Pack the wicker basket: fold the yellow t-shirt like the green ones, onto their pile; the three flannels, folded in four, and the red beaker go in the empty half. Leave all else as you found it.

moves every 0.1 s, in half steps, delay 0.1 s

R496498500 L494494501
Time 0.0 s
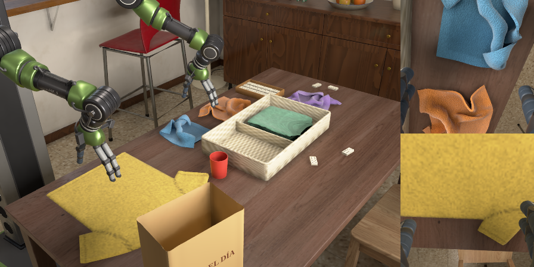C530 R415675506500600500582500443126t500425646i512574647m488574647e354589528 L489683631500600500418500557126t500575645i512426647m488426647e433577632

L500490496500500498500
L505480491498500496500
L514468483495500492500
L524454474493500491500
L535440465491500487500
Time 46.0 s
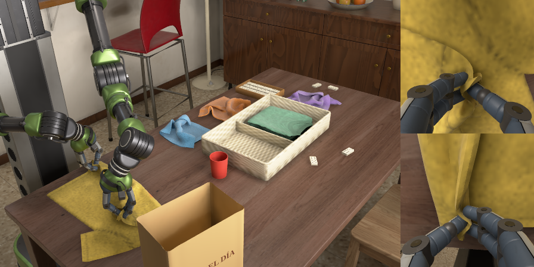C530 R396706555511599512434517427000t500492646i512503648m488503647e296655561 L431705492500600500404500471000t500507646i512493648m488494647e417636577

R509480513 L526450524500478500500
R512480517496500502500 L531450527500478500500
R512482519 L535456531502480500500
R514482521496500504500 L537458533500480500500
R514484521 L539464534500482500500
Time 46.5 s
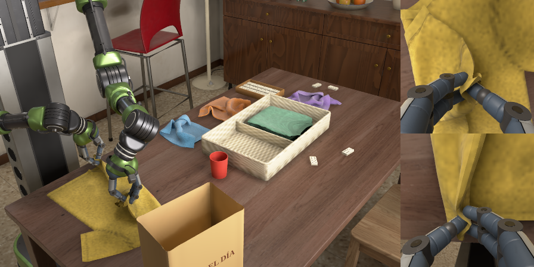C530 R398702558510599510434514427000t500492646i512503648m488503647e297656558 L436695496500600500410500457000t500507646i512493647m488494647e418641583

R516486523 L542466536500482500500
R514488523498500502500 L542470536500482500500
R516490523 L544472538502482500500
R516490523498500502500 L544476540500482500500
R516492523498500502500 L546478540500484500500
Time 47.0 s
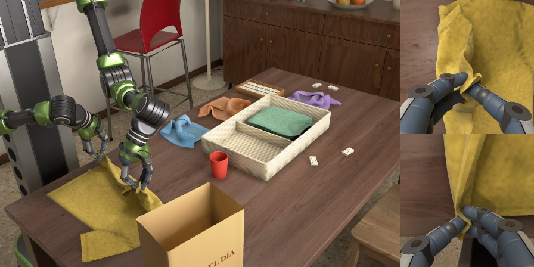C530 R402699562508599508433511426000t500492646i512503648m488503647e301657556 L445689503500600500416499445000t500507646i512494647m488494647e420643589

R516492525 L546480540500484500500
R516494525496500502500 L546482540500484500500
R518494524 L546486540500484498500
R518496524 L546492542502484498500
R516498525498500500500 L548496542502482498500
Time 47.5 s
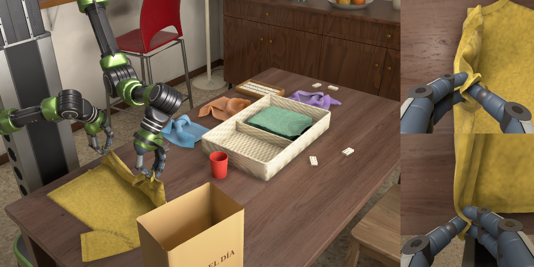C530 R405698566506600507433509426000t500492646i512503648m488502647e305658554 L454685511499600499423499436000t500507646i512494647m488494647e422645594

R516498525498500502500 L548498542502482500500
R516500525 L548500540500482500500
R518500524498500502500 L546500540500484500500
R518502524 L546502540500484500500
R516502523496500502500 L546504540500482500500
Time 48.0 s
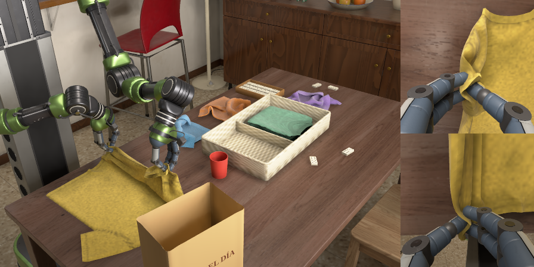C530 R409698571505600506433507426000t500492646i512503648m488502647e309658553 L465685519500600500432500427000t500507646i512494647m488494647e424647598

R516504523 L546510540500482500500
R516506523 L546516540500480500500
R516508523498500502500 L544520538500480498500
R514512523498500502500 L542526538500478498500
R514514521496500502500 L542530536500478498500
